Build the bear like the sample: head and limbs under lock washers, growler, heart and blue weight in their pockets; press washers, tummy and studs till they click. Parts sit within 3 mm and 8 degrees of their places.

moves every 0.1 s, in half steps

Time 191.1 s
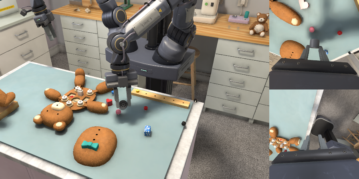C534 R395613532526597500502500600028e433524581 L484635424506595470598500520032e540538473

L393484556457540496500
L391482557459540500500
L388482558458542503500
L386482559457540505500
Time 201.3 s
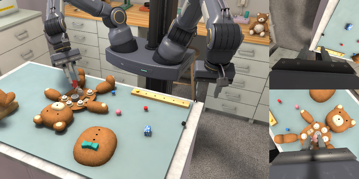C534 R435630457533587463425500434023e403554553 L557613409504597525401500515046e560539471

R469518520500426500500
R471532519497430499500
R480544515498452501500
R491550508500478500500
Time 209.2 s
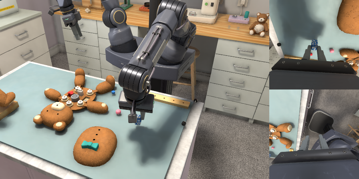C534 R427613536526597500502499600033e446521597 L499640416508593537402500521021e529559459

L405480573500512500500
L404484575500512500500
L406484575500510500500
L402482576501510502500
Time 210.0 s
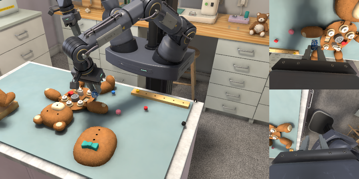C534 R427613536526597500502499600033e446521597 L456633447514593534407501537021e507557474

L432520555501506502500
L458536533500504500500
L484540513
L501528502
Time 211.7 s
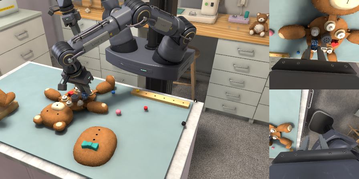C534 R427613536526597500502499600033e446521597 L446642454516593534409500541021e499564476

L501516497
L502514499
L503512501
L503510501
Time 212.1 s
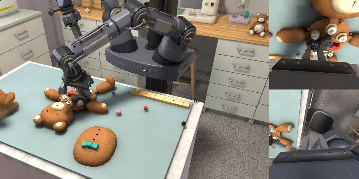C534 R427613536526597500502499600033e446521597 L446645454516593534409500541021e499566476

L503506501
hold
hold
L503500501500502500510
L503500501500502500505
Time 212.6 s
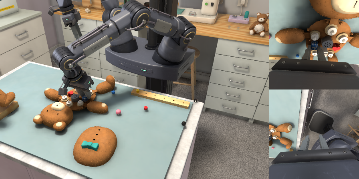C534 R427613536526597500502499600033e446521597 L446646454516593534409500541021e498566475

hold
hold
hold
hold
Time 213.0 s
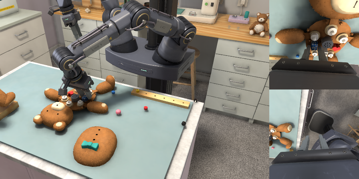C534 R427613536526597500502499600033e446521597 L446646454516593534409500541026e498566475

L503480501
L503448501
L506432482493498505500
L512438451484496509500
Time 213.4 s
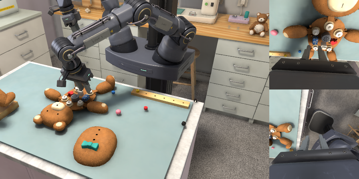C534 R427613536526597500502499600033e446521597 L446636451513594531409500541026e500562476

L520460413472494512500
L526478382461490516500
L531488368455490517500
L532492360453490518500
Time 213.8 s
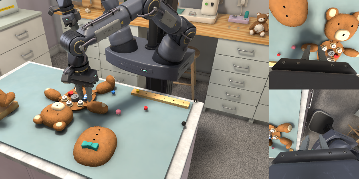C534 R427613536526597500502499600033e446521597 L452632426502600504406500534026e507555475

L532494360455490517500
L531492359452490516500
L532492360452490516500
L531494363452490514500
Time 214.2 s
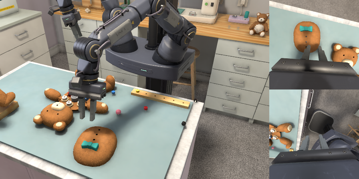C534 R427613536526597500502499600033e446521597 L459630396492595470404500527026e512554472

L530502381457492512500
L520516413469494509500
L511520450481496506500
L505512481
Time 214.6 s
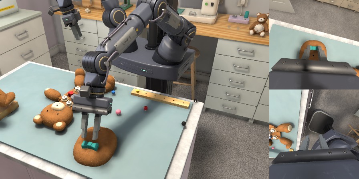C534 R427613536526597500502499600033e446521597 L462633379489587452403500523026e513558469

hold
hold
L501498502
L501498502500500500540
L501500502500500500540
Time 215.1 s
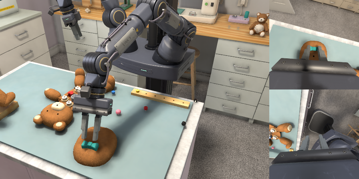C534 R427613536526597500502499600033e446521597 L462633379489587451403500523026e513558469

L503498501500500500540
L503498501500500500533
hold
hold
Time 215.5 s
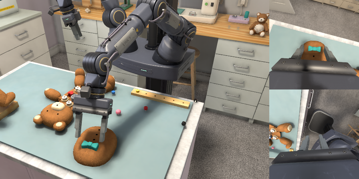C534 R427613536526597500502499600033e446521597 L463633379489587451403500523068e513558469

L500508500
L497524499
L496534500
L498534501
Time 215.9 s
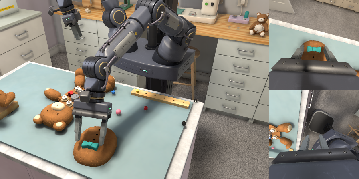C534 R427613536526597500502499600033e446521597 L462638379489587451403500523068e511560468

L503520501
L503508503
hold
hold
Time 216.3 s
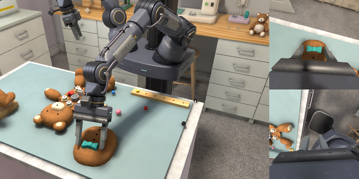C534 R427613536526597500502499600033e446521597 L462641379489587451403500523068e511561468

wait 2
L501498502500500500460
L501498502500500500460
L503498501500500500460
L503498501
L503498501501500502460
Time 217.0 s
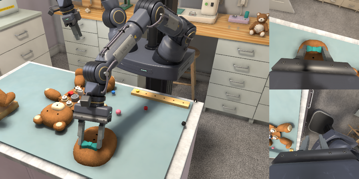C534 R427613536526597500502499600033e446521597 L462641379489587451403500523051e511561468

L501498502501502502460
L501496502500502500490
L498474510500500500490
L492448523500500500490
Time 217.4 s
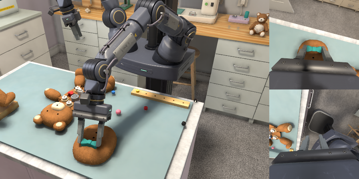C534 R427613535526597500502499600033e446521597 L461638380488587452403500524051e511560468

L479436552498504501500
L466440584500506500500
L457452603500508500500
L456464606500508500500
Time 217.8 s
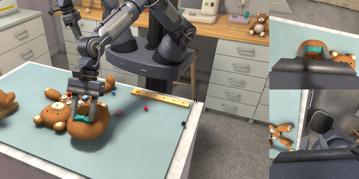C534 R427613536526597500502499600033e446521597 L453626398485586452404500529051e511548479

L455468608500508500500
L456470607502508499500
L455470608502508499500
L456470607500508500500
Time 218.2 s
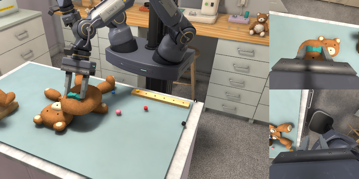C534 R427613536526597500502499600033e446521597 L443620421483587453406500534051e509539493

L455474610500508500500
L456484607500508500500
L462510590500508500500
L473540566500506500500
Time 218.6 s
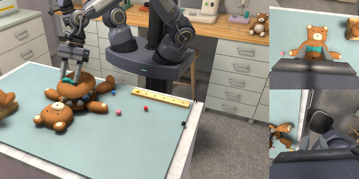C534 R427613536526597500502499600033e446521597 L433620442480586454408500540051e506535505

L486554539
L497550514
L502530504
hold
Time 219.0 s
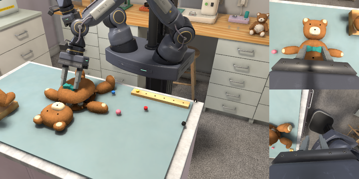C534 R427613536526597500502499600033e446521597 L432629445480586454408500540051e502538508

hold
hold
L503504501
L501512502
L503514501
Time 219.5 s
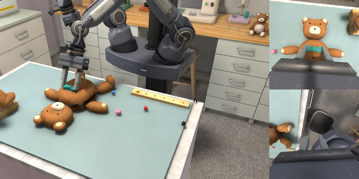C534 R427613536526597500502499600033e446521597 L432631445480586454409500540051e501538508

L503514501
L503516501
L503522501
L503524501
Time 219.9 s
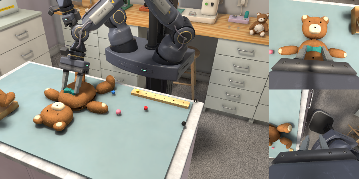C534 R427613536526597500502499600033e446521597 L432634445480586454409500541051e499540508

L503524501
L504524500
hold
L504510500502500499500
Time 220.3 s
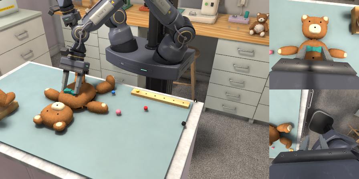C534 R427613536526597500502499600033e445521597 L432635445479586453409500541051e499541508

L505502502
L505500502
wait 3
L503500501502500499514
hold
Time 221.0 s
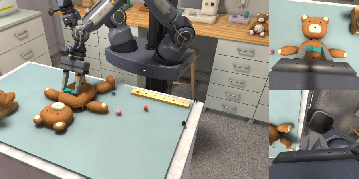C534 R427613536526597500502499600033e446521597 L432634445479586453409500541051e499540508

hold
hold
L503498501
hold
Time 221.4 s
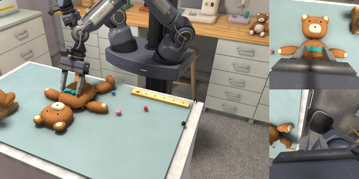C534 R427613536526597500502499600033e446521597 L432635445480586454409500541065e499540508

L505484502
L505458502502498499500
L522452510504488498500
L551468522510472498500
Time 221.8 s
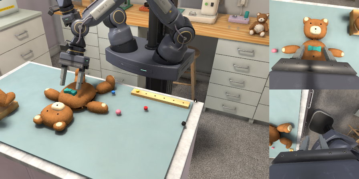C534 R427613536526597500502499600033e446521597 L434628446482587454407500537065e502537509

L578492536516456496500
L598514548520444496500
L609526552523436497500
L612532555523434499500
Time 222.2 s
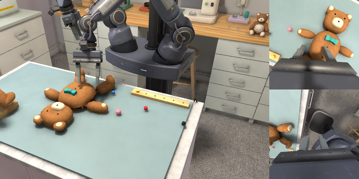C534 R427613536526597500502499600033e446521597 L452630456500593463400500500065e507532514

L606536555523438503500
L597542550519442505500
L572546537515456505500
L540548522510476502500
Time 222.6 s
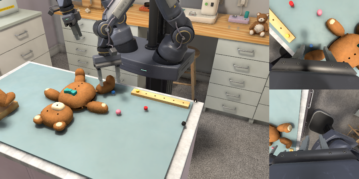C534 R427613536526597500502499600033e446521597 L472639466509597479409499459065e511529515

L517536508504490500500
L506516504
L503502501
hold
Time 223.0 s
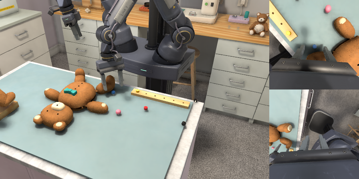C534 R427613536526597500502499600033e446521597 L474644467510598481411500455065e509530514

hold
hold
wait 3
L502524499500500500465
L501544497
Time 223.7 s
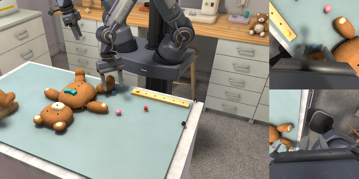C534 R427613536526597500502499600033e446521597 L474646467510598481410500455065e508531514

L501534497
hold
hold
hold
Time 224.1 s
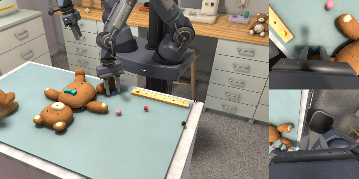C534 R427613536526597500502499600033e446521597 L473650466510598481411500455032e505534512

hold
hold
L503498501500502500470
hold
